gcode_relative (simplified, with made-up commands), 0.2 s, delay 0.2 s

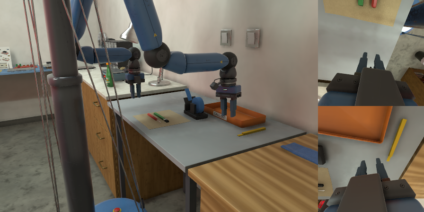R 502 -256 72, 1 -8 -100, 36 -93 8, 31. L 259 218 82, 0 0 -100, -100 1 0, 24. Base. Camera -231 -1085 426, 42 86 -28, 90 -44 -2

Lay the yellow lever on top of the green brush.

T1 G91 G1 X17.0 Y-26.4 Z1.9 A-0.3 B-0.5 C-6.2 S30.8
